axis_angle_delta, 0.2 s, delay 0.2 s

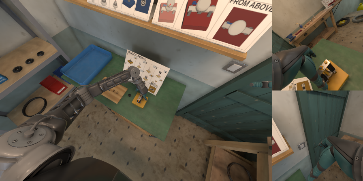R 539 -258 612, 49 29 -82, 50 -87 0, 96, tips 15 -12 123, 21 106 124, 4 106 125, -13 107 122. L 494 149 148, -2 0 -100, 28 96 -1, 69, tips 16 10 124, 15 -105 124, 6 -44 74, -10 -40 66. Base. Head 31 64. Camera 213 32 846, 38 22 -90, 51 -86 0

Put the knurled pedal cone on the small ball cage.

left position: -0.2 0.7 3.1; rotation: 0.00 0.00 1.00 1.5; gripper: 5.7; thumb: -0.1 -0.8 0.0; index: 0.0 1.1 0.1; middle: 0.0 0.0 0.0; ring: 0.0 0.0 -0.1
base: 0.0 0.0 0.0
